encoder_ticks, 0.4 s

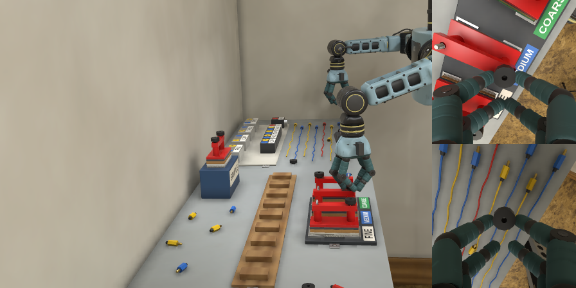R joints 112 96 -113 112 -93 90 -6, 372 -452 134, 0 0 -100, -92 -39 0, 22, tips 19 -19 131, 19 20 131, -19 13 129, -19 -13 130. L joints 35 103 -54 90 -78 72 -167, 341 593 102, 0 -1 -100, -91 -42 0, 20, tips 19 18 130, 19 -17 131, -19 -6 127, -19 7 127. Torso joints 741. Base. Camera 382 2104 596, 19 -95 -24, -98 -18 -6
3319,3145,764,3327,990,3067,1976,22,19,-19,131,19,20,131,-19,13,129,-19,-13,130,2447,3222,1433,3068,1158,2870,148,20,19,18,130,19,-17,131,-19,-6,127,-19,7,127,741,0,0,2048

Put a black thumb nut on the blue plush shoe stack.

3319,3146,764,3327,990,3067,1975,6,19,-14,130,19,13,129,-19,13,129,-19,-13,130,2449,3227,1437,3073,1158,2876,151,21,19,20,130,19,-20,131,-19,-8,126,-19,9,127,741,0,0,2048
